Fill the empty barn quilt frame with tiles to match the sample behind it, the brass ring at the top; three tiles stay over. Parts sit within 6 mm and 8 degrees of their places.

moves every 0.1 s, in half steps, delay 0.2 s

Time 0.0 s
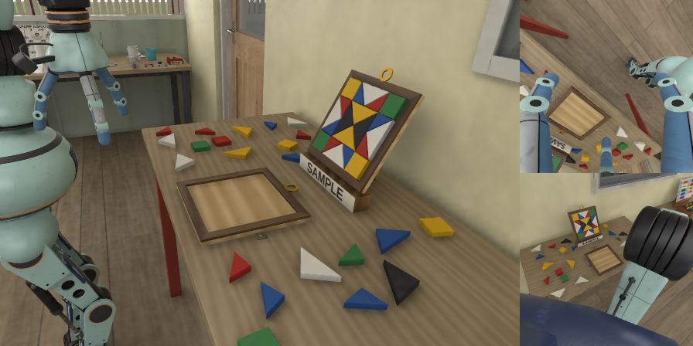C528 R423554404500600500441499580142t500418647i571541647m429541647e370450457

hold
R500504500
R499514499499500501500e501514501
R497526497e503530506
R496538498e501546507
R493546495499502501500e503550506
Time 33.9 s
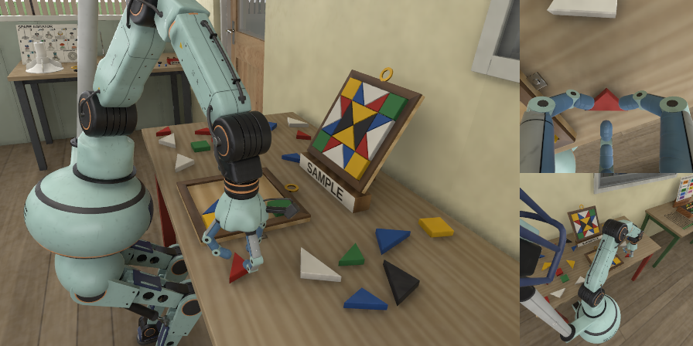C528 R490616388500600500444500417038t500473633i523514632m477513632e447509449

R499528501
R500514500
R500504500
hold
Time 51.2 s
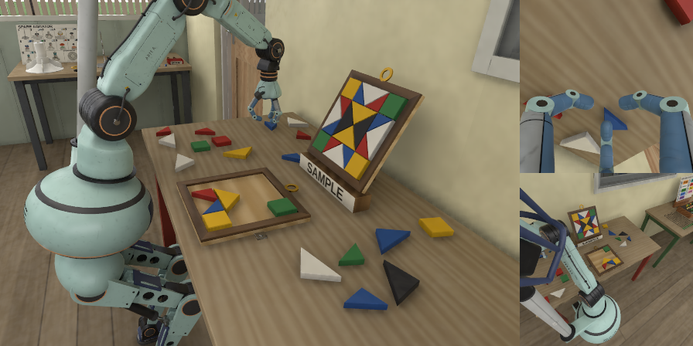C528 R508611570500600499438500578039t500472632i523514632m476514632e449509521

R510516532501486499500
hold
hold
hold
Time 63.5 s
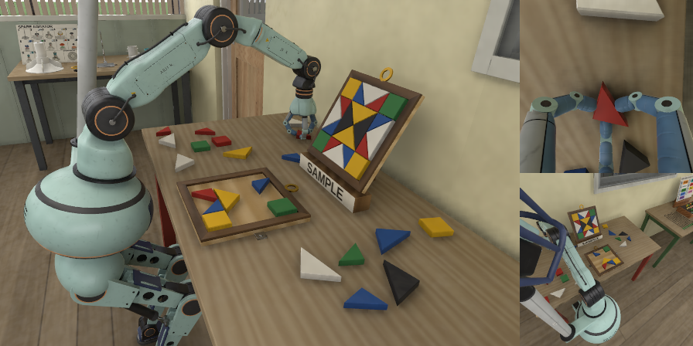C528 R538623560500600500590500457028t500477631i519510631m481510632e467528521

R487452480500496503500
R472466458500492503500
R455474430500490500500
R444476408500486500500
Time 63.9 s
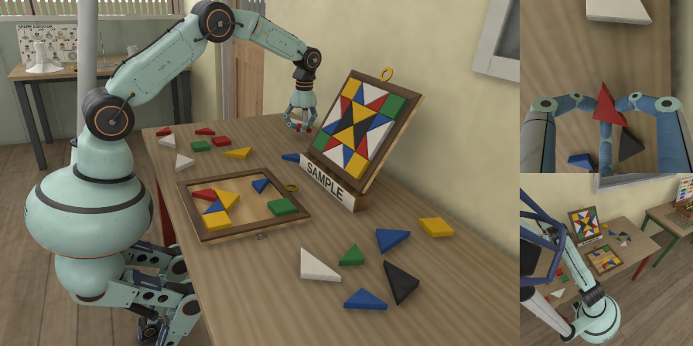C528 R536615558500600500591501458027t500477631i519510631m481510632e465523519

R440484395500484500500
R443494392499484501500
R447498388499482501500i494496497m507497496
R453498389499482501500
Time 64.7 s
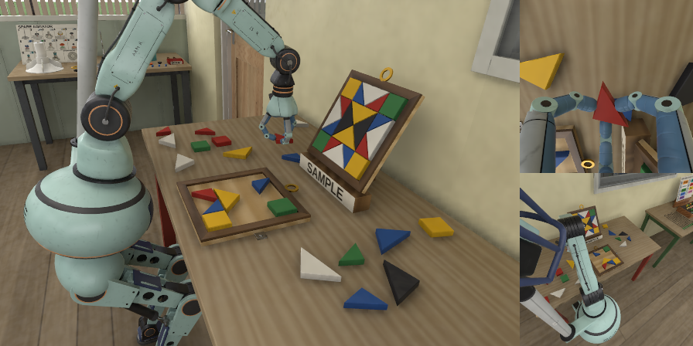C528 R514610515500600501598500480027t500477632i519510631m481510632e444499499

R475500380497482500500
R479500379497484500500
R485500379497484503500
R489502378497484503500
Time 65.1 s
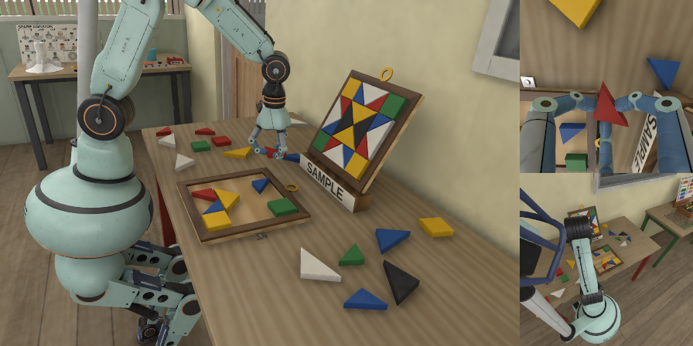C528 R508610492500600502600500492027t500477632i519510631m481510632e438495492

R493508376497484500500
R497512381497484500500
R499516404499486501500
R502516431499490501500
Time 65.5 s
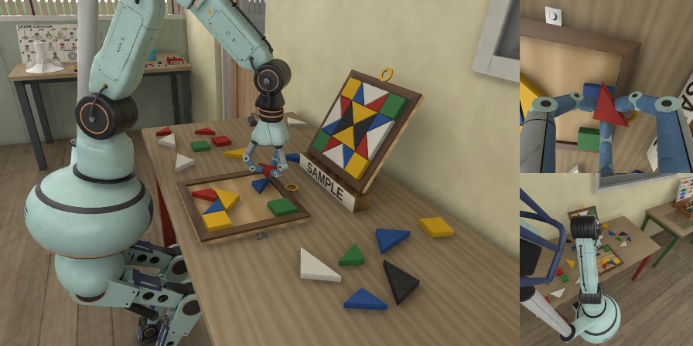C528 R505611462500600501600500506027t500477632i519510631m481510632e440496485

R503510462
hold
hold
R500500500
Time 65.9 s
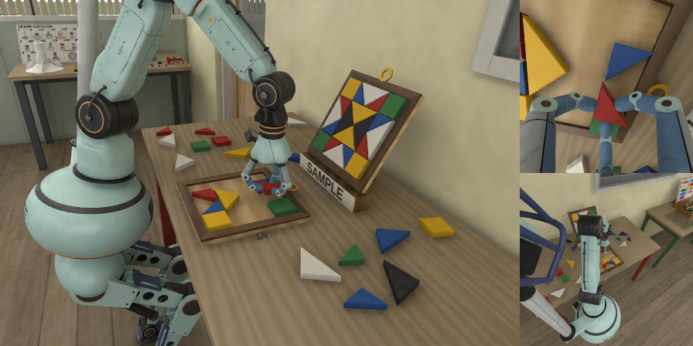C528 R505613446499600501599501513027t500477632i519510631m481510632e444499478

R500502500
R499506499
R499512499
R499516499
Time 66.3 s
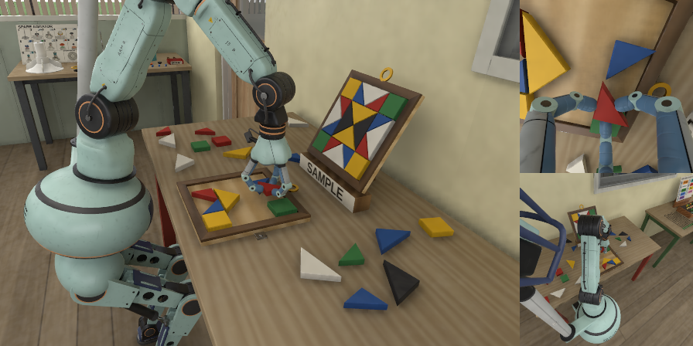C528 R505614446499600500599501513027t500477632i519510631m481510632e445499478

R501516499
R506510497
R509502498
R506500497
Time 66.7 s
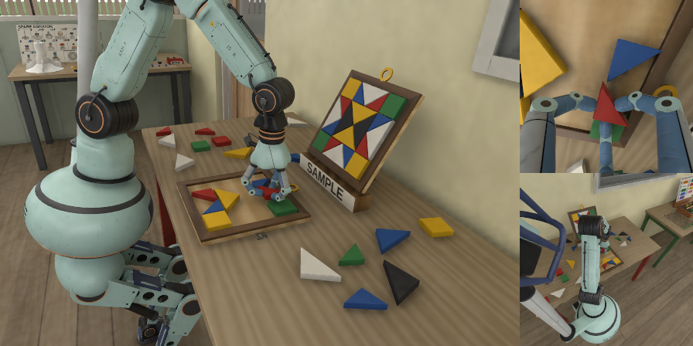C528 R504616446499600500599501513027t500477632i519510631m481510632e446500478

Rt500505497i494497498
hold
hold
Rt500502499i497498499m504498498
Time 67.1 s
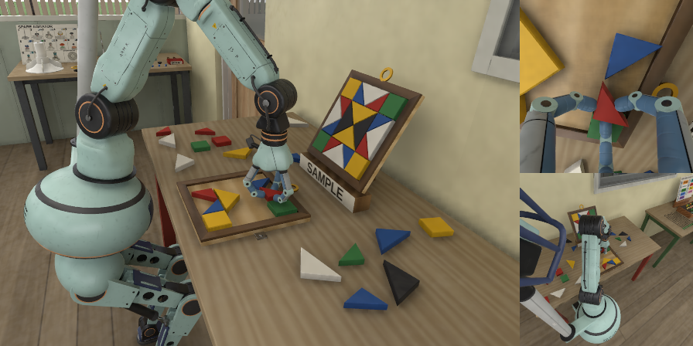C528 R506617445499600500599501513028t500477631i519510631m481510632e447500477

Rt500500501i500499500m500499500
Rt500498500i502501500m498501500
Rt500496500i503502499m496502500
hold
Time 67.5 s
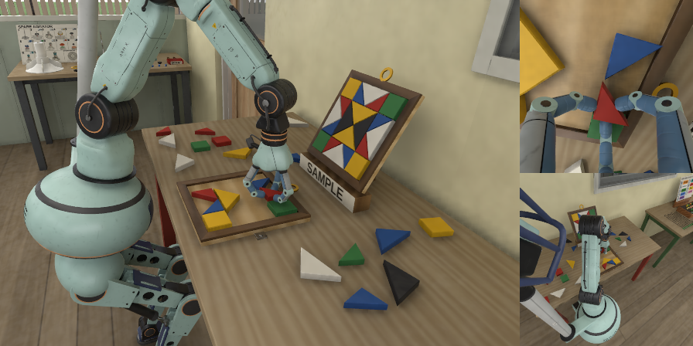C528 R506617445499600500599501513028t500477632i520510632m481510632e447500477

Ri502501500m498502500
Ri501501500m499502500
Ri501501501
Rt500499501i501501501
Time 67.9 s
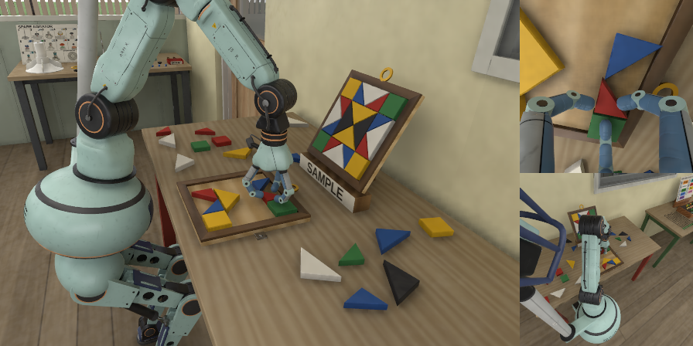C528 R506617445499600500599501513036t500473632i523512631m477512632e447500477

Ri501501501m499501501
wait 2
R500480500499500499500t500495501i505503501m495503501
R498464504
R493470525500492497500i504503501
R486484550500482500500
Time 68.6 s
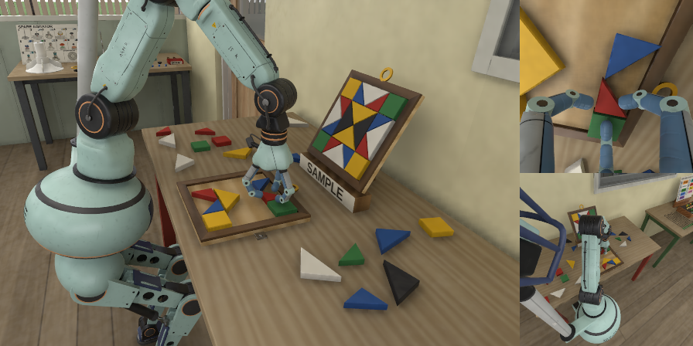C528 R506615445500600500599500513041t500471633i525514633m475514633e446500478

R479492578500472500500
R474494602500464500500
R469496612501460501500
R469498612501460501500
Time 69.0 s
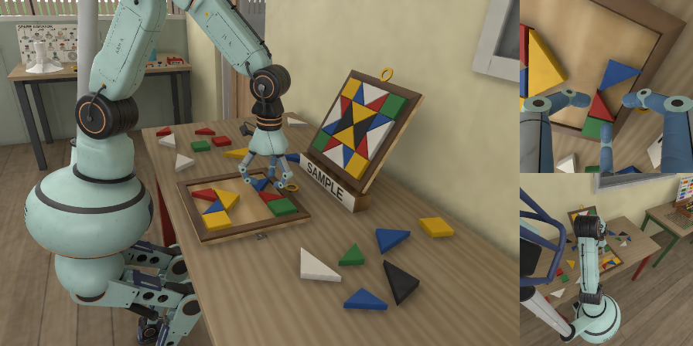C528 R503611456501600500597500525049t500467634i528516634m472517633e440496483

R469500612501460501500
R469500615501460501500
R469500615503460500500
R469500612503460500500
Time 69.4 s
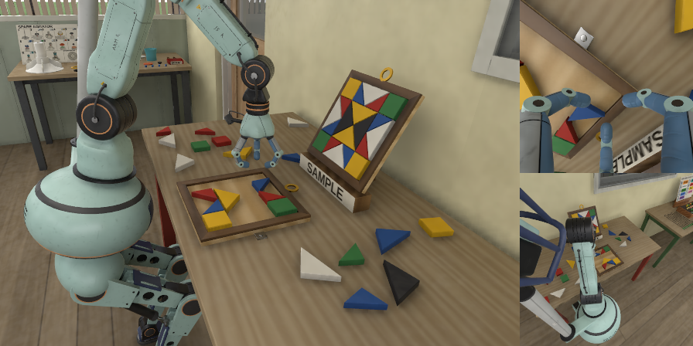C528 R497610477500600499587500550049t500467634i529516634m472517634e431492491

R469510609501460501500
R472520606501462501500
R478524585503468500500
R483524561503478500500
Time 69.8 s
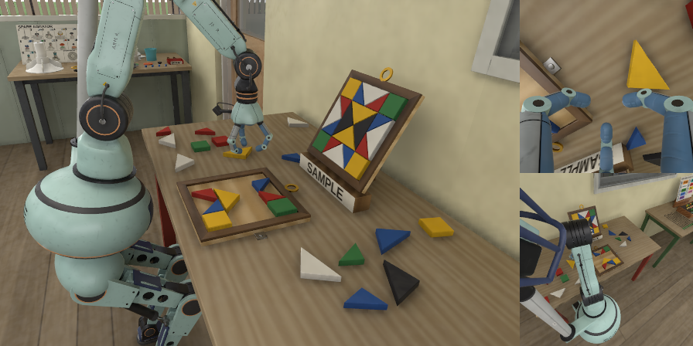C528 R489611505501600499565501576049t500467634i529516634m472517634e426490495

R491514532503490500500
R498506510
hold
R500500500501500501500
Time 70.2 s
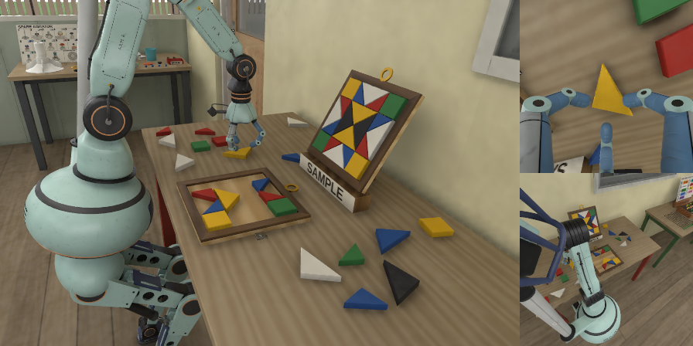C528 R485616518501600499551500586049t500467634i529516634m472517634e428491497

hold
hold
R499516499
R496534498500498500500
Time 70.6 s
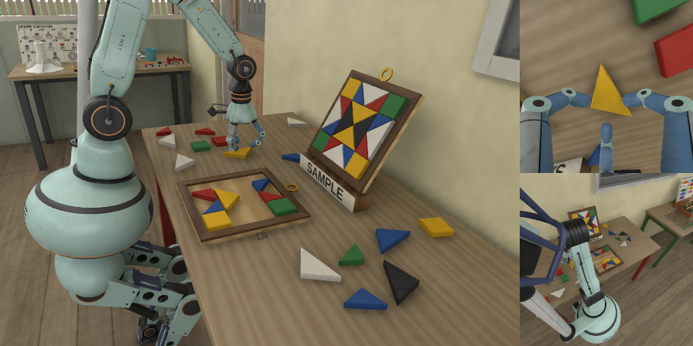C528 R485616519500600500551500586049t500467634i529516634m472517634e428492497

R497536500
R497528500
R500514500
R500504500
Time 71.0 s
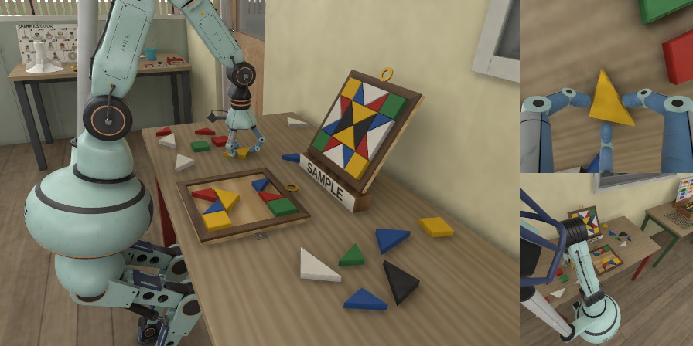C528 R484621518500600500550500587049t500467634i529516634m472517634e432493499

R500500500
hold
Rt500505499i496498499m504497499
hold
Ri496498499
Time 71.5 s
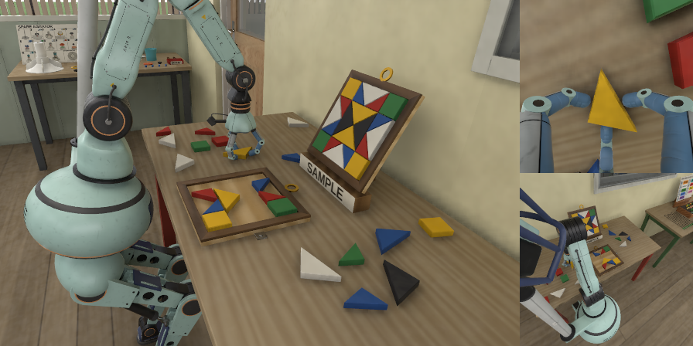C528 R484623518500600500550500587049t500468634i529516634m472517633e433494499

Rt500497500i499499499m501500499
Rt500499500i496497498m504498498
Rt500502498i493496496m507496496
Rt500505498i491495496m509495496
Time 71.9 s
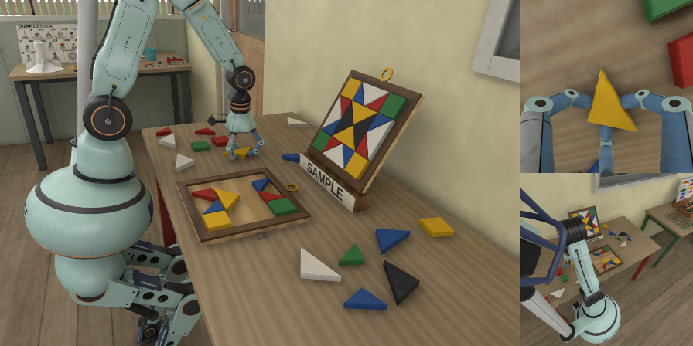C528 R484623518500600500550500587044t500470633i526515633m474515633e433494499

hold
Rm508497497
hold
hold
R500472500
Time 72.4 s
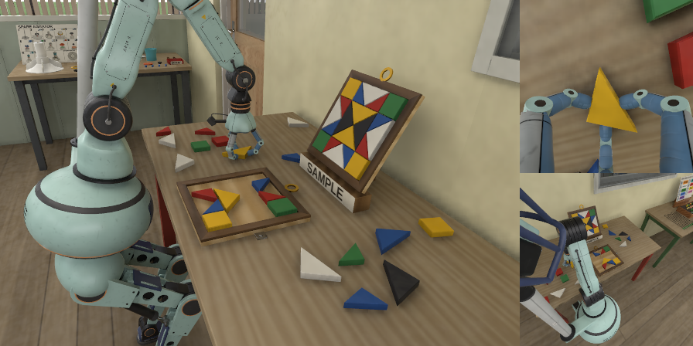C528 R484623518500600500550500587041t500470633i525513632m476513632e433494499

R502444496500504500500
R503448476500518500500
R505466449499536501500
R510474416499560501500
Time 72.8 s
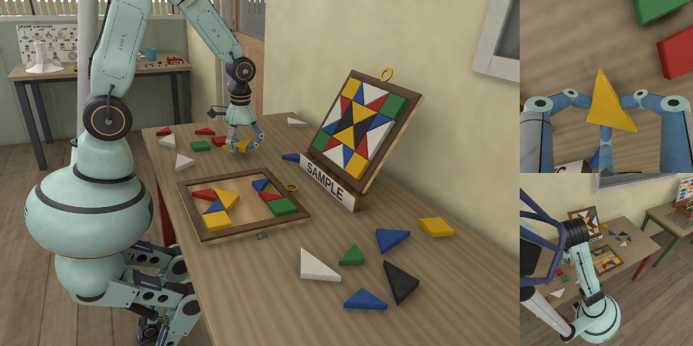C528 R485616517500600500553499585041t500470633i525513632m476513632e428492498

R512478392500580500500
R511488382500588500500
R511496379499590501500
R513500377499592501500
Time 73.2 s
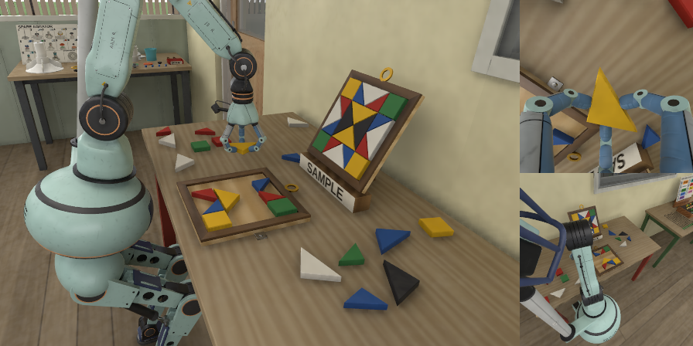C528 R487610498500600501587499550041t500470633i525513632m476513632e423490494

R512502376497592500500
R512508376497592500500
R513512380497588500500
R509516403497570500500
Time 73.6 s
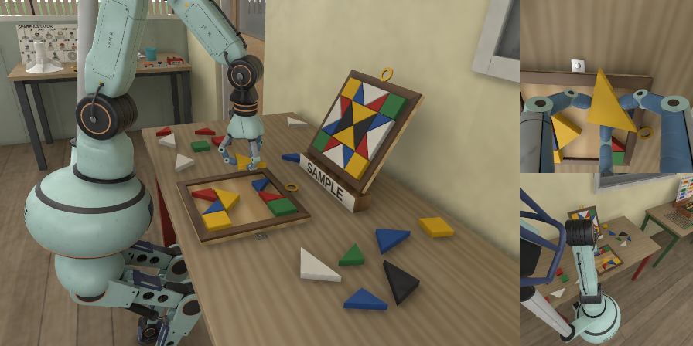C528 R489610471500600501598500483041t500470633i525513632m476513632e426490490

R506518430497550500500
R503512462497528500500
hold
hold
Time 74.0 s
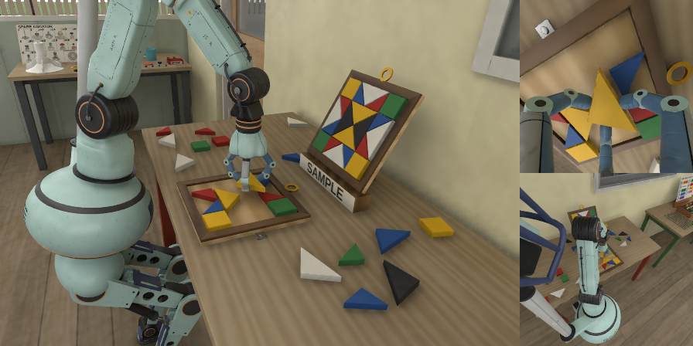C528 R491613454500600501581501442041t500470633i525513632m476513632e434493484

hold
R503508500
R504516499500502500500
R501518499
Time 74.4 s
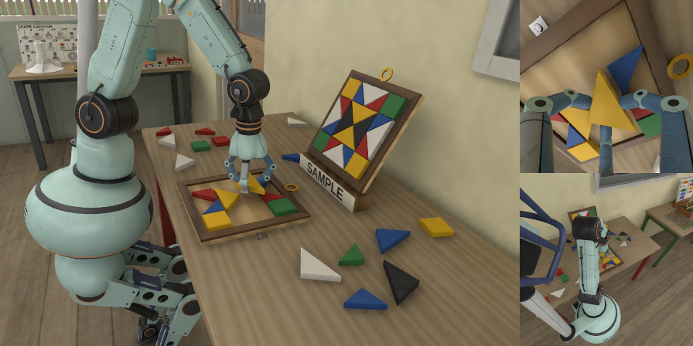C528 R491614452500600500579500438041t500470633i525513632m476513632e435493483

R500514500
R503508497
R507504493
R508500490
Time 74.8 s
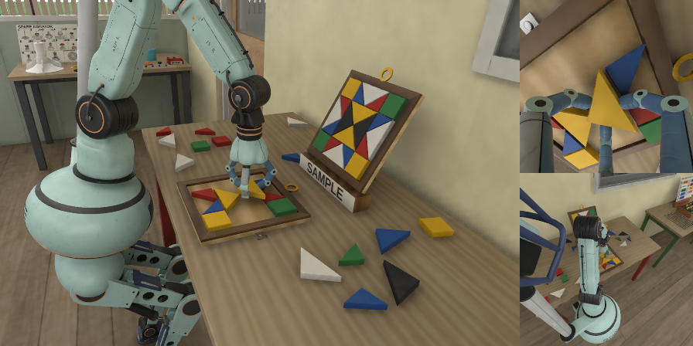C528 R492617452500600500578500438041t500470633i525513632m476513632e437495482

R506500492
R503500497
hold
hold
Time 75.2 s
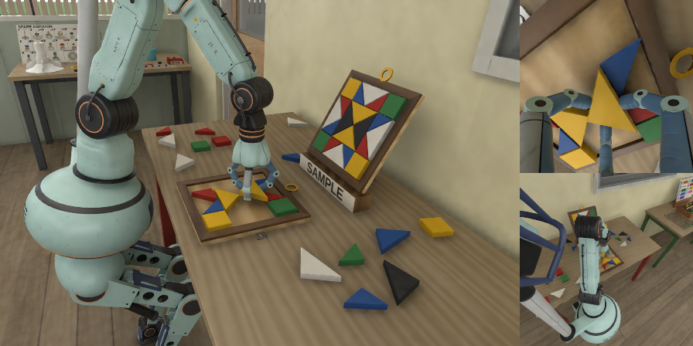C528 R493617450500600500578500438041t500470633i525513632m476513632e439495481

hold
Rt500502499i496498498m504499498
Rt500499500i499500500m501500500
Rt500498500i502501500m498501500
Rt500496501i503502501m497502501
hold
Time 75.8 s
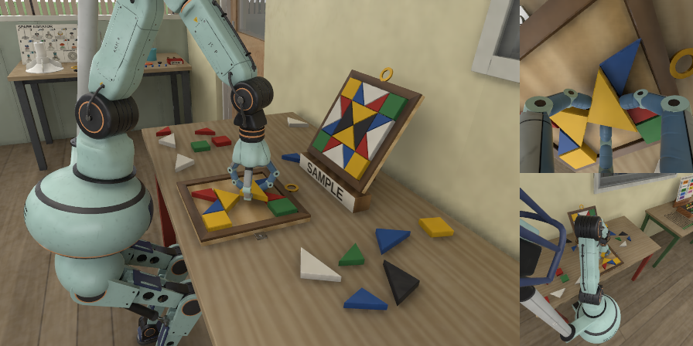C528 R493617450500600500578500438042t500470633i526513632m475513632e439495481

hold
hold
Ri502501501
hold
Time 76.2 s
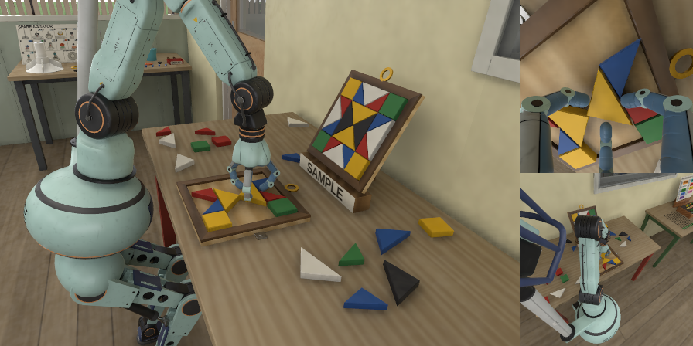C528 R493617450500600500578500438048t500466633i527515632m473515633e439495481

hold
Ri502501502
hold
R500490500
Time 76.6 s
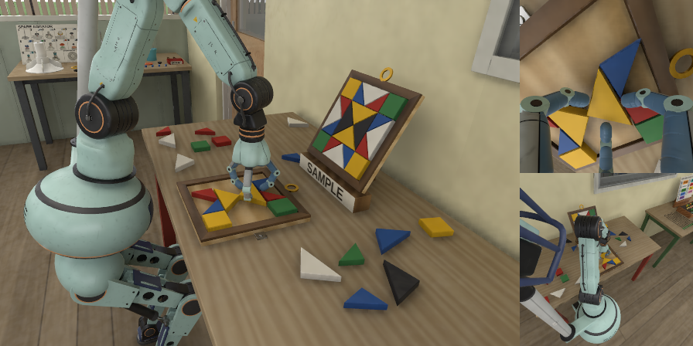C528 R493617450500600500578500438048t500466634i528515633m473515633e439495481

R501472499
R496468514500498500500t500501500i500501500m499501500
R488480540500494500500
R482490573499490501500m499501501
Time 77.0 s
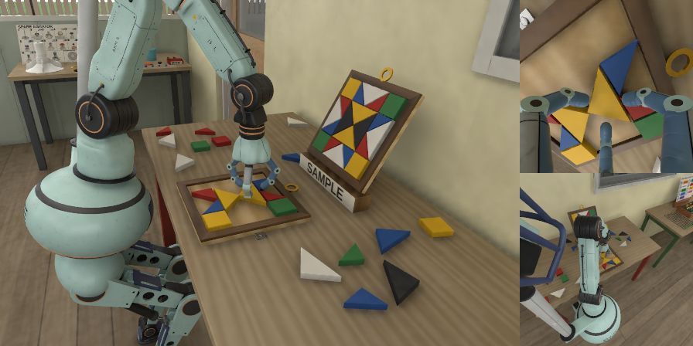C528 R494614450500600500578500438050t500466634i530515634m473515633e437494482

R478490604500486500500
R480492624501482501500i499500500
R485496627501480501500
R498500626503480500500
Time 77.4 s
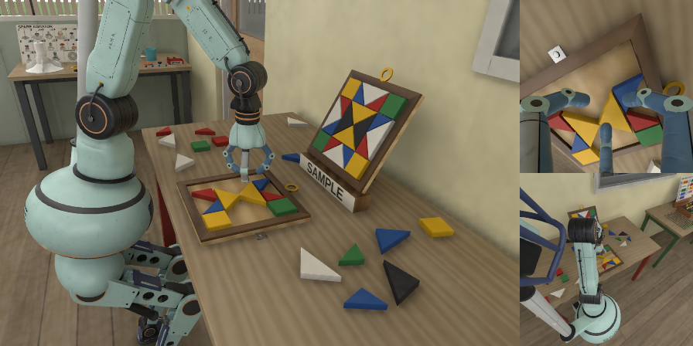C528 R491611462500600499582500442050t500467634i529516634m472516633e429491488

R511500628503478500500
R527500624503476500500
R544500620503474500500
R563502608504474502500
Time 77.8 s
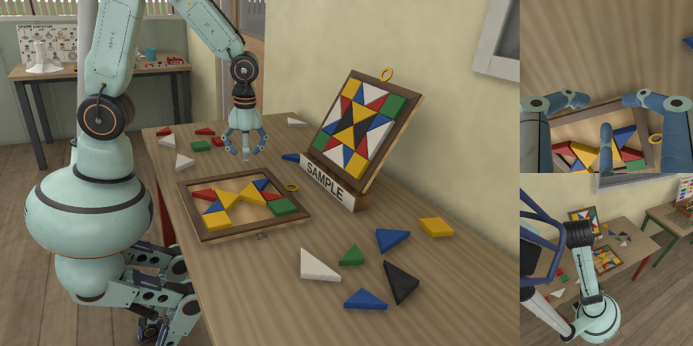C528 R489610493500600499590499457050t500467634i528516634m471516634e425490493

R582502596504474502500
R600502580503474500500
R613504565501474499500
R621504547501476499500
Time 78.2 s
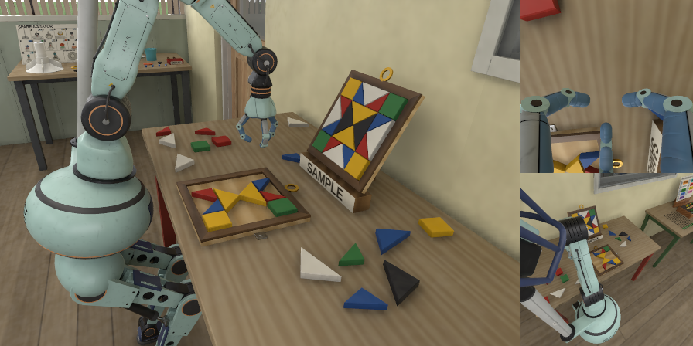C528 R502610517499600499597501476050t500467634i528516634m471516634e436495499

R626504534501478499500
R628512522501480499500
R627522512501482499500
R614526504501486499500
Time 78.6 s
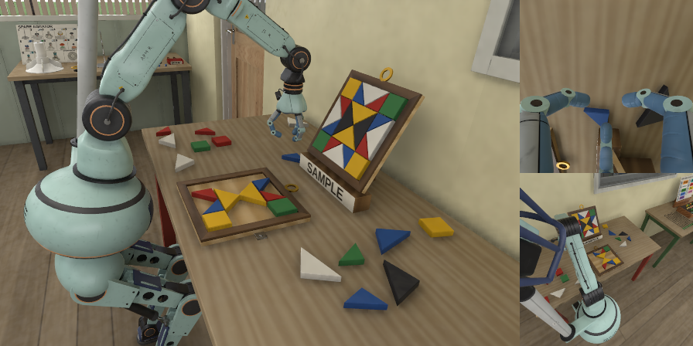C528 R527610528499600499600501494050t500467634i528516634m471516634e455508505

R589524500500488497500
R555516498
R524508497
hold
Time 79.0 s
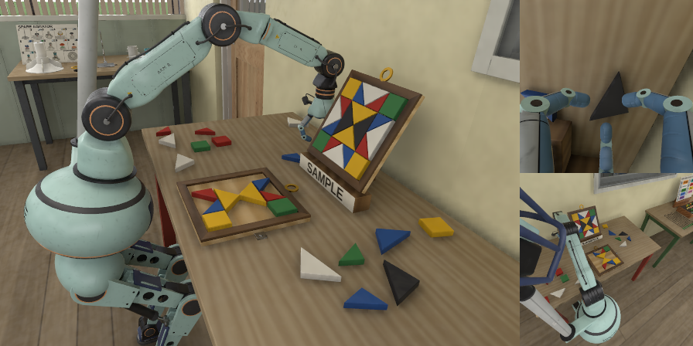C528 R549614530498600500600502504050t500467634i528516634m471516634e472527508

R501500499
hold
R499508499501498499500
R497524497
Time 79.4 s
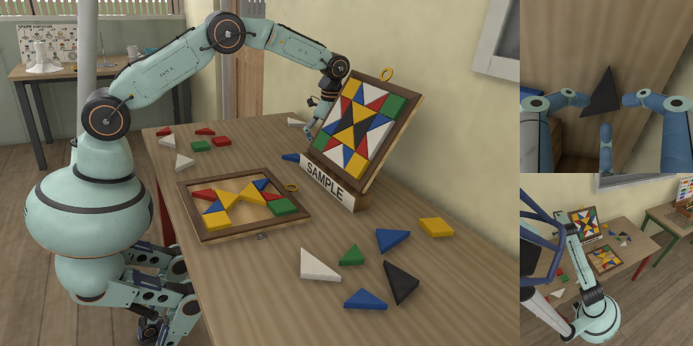C528 R554616530499600500600501506050t500467634i528516634m471516634e474530508

R496532496
R499530499
R499518501
R499508501
